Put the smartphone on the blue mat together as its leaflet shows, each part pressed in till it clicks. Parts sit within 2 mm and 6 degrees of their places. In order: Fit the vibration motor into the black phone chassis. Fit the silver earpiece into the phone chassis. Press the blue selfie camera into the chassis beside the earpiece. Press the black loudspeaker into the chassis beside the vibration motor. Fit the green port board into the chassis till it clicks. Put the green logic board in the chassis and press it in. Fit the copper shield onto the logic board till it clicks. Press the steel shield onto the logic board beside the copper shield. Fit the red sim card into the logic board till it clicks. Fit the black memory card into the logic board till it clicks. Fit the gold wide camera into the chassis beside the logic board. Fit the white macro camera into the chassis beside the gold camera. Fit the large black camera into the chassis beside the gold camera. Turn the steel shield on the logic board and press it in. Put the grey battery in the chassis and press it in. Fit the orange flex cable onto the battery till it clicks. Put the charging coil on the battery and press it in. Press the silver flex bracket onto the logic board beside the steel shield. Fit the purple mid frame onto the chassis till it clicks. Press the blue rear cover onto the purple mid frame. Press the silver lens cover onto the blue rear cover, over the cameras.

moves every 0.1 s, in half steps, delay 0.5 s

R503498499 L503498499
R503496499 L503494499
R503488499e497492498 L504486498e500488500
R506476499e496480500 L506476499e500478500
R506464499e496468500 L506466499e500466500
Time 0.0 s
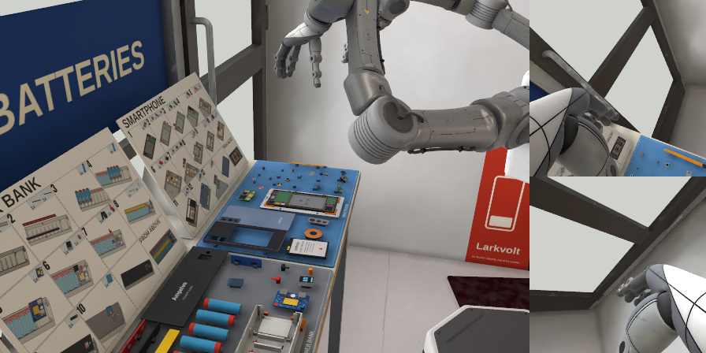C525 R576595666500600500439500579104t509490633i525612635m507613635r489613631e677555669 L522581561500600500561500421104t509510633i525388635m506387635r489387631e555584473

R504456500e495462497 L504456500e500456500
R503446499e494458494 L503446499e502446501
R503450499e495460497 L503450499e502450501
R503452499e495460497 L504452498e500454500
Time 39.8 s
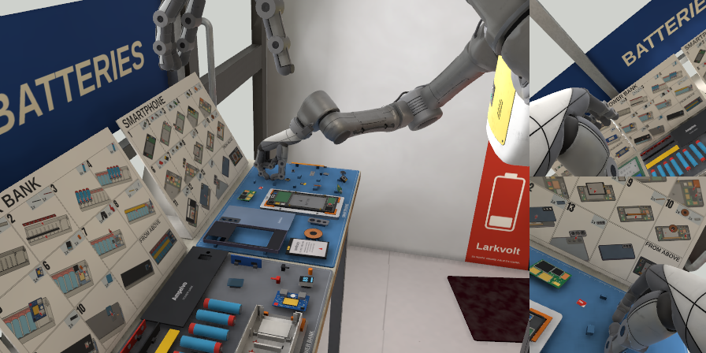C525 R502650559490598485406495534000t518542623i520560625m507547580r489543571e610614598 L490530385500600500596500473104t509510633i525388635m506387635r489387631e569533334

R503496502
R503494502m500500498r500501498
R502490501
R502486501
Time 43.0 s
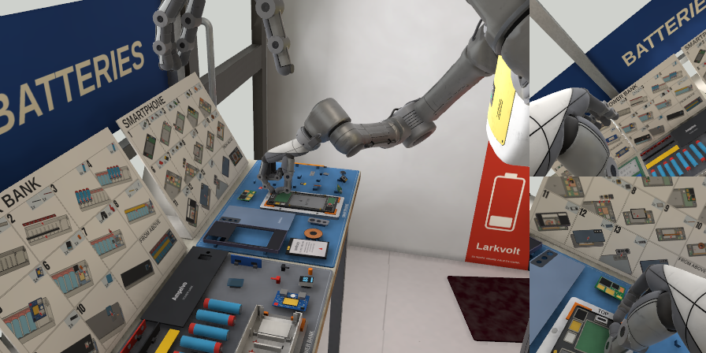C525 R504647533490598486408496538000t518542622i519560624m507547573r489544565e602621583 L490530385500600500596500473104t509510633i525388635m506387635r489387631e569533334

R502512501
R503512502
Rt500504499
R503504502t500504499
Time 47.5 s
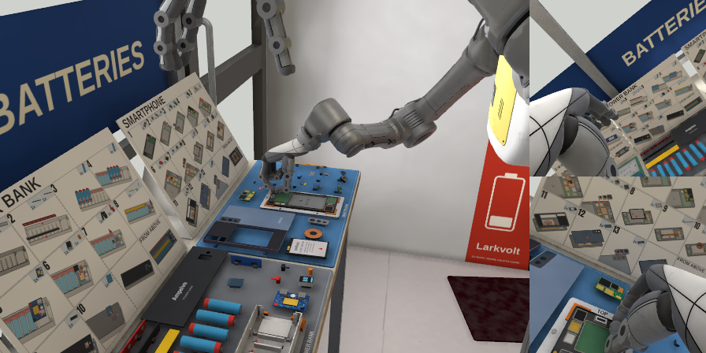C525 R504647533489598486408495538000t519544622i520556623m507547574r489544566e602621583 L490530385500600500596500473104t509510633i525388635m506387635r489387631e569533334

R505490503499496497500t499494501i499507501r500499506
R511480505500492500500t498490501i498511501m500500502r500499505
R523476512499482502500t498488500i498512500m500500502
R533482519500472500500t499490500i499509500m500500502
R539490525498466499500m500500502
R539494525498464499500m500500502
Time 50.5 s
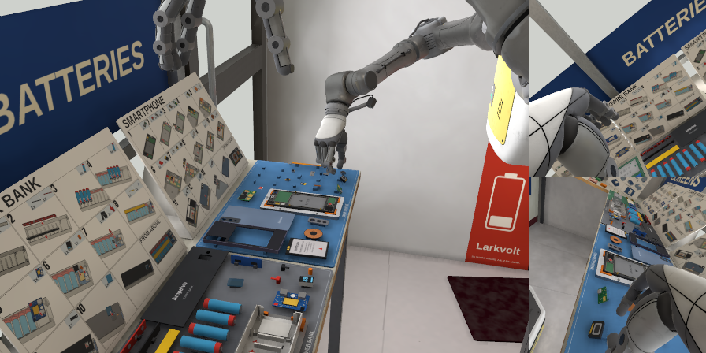C525 R547643557513599489446498416014t516529622i518572624m507547580r489543571e624569628 L490530385500600500596500473104t509510633i525388635m506387635r489387631e569533334

R512502496514500523500
R514502493515500531500
R514502493514502533500
R515502491514502533500
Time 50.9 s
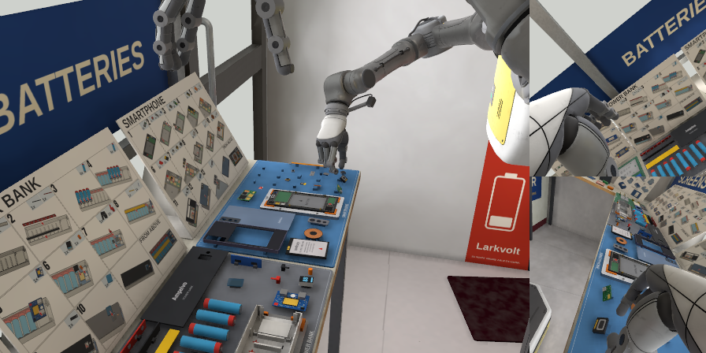C525 R547644558514598490449498414014t516529622i518572624m507547580r489543571e623569628 L490530385500600500596500473104t509510633i525388635m506387635r489387631e569533334

R515504491517500532500
R514506493517500532500
R513508494517500532500
R514510493515500531500
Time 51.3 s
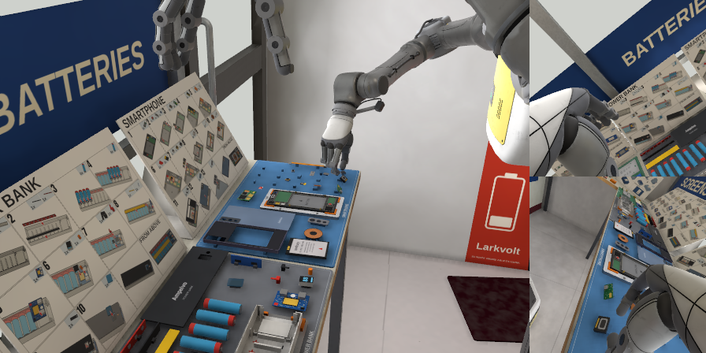C525 R548644557500600498449498414014t516529622i518572624m507547580r489543571e629570629 L490530385500600500596500473104t509510633i525388635m506387635r489387631e569533334

R513510494515500529500
R509510497511500519500
R506512499
R502512501501500503500
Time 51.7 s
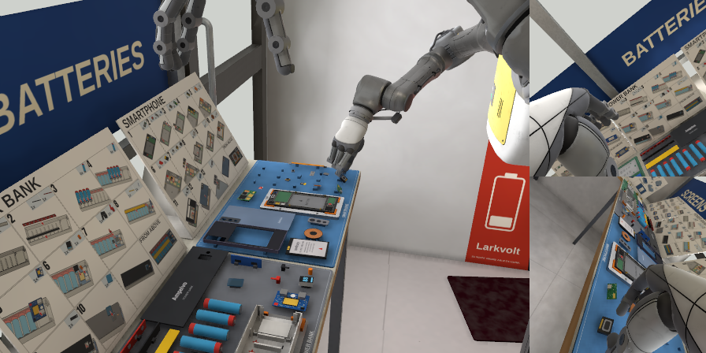C525 R550645556478597509449497414014t516529622i518572624m507547580r489543571e640578626 L490530385500600500596500473104t509510633i525388635m506387635r489387631e569533334

R502510501
R502504501
hold
Rt500502500i500498500
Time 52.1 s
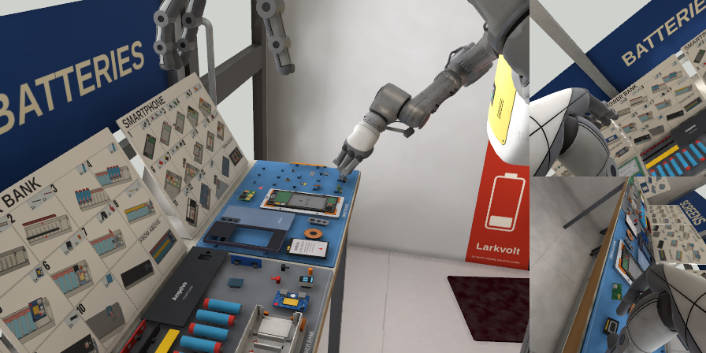C525 R552647555460589519450496413014t516529622i518572624m507547580r489543571e651589621 L490530385500600500596500473104t509510633i525388635m506387635r489387631e569533334

Rt501505500i500495500
Rt501505500
Rt501505500i501495500
Rt500502499i500498499
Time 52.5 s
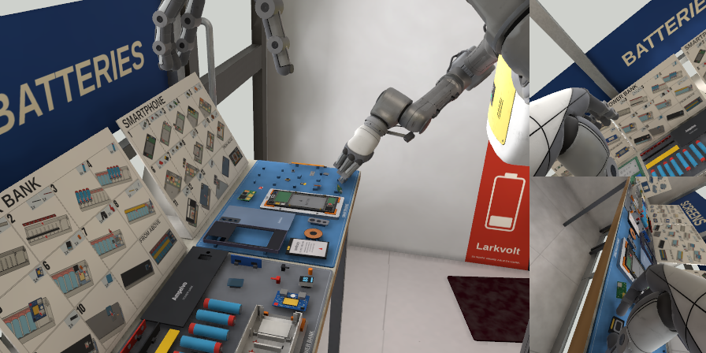C525 R551649555459589519450495413014t516529622i518572624m507547580r489543571e652590620 L490530385500600500596500473104t509510633i525388635m506387635r489387631e569533334

Rt501504498i501496498m500500498r500501498
Rm500500496r500500497
Rt500504499r500500497
Rm500500497r500500497
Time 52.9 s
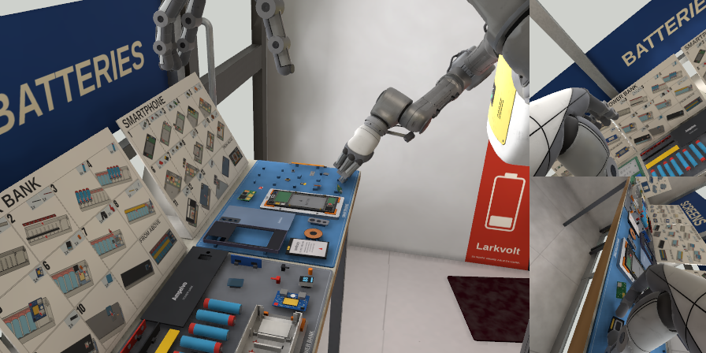C525 R551649555459589519450496413009t517533623i518568624m507547580r489543571e651590620 L490530385500600500596500473104t509510633i525388635m506387635r489387631e569533334

Rm500500497r500500497
R502496501m500500497r500500497
R502494501498500499500
R502492501498500496500m500500498r500501498
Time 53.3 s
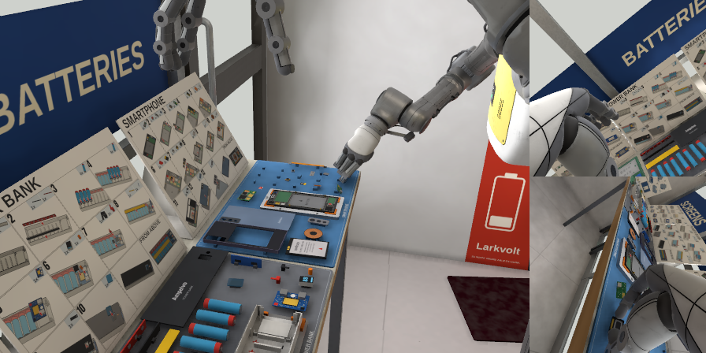C525 R551649555459589519450495413006t517535622i519567623m507548577r489544569e651590620 L490530385500600500596500473104t509510633i525388635m506387635r489387631e569533334

R500492500493500486500
R496492502487500475500
R495492504485500469500
R497492505485500469500
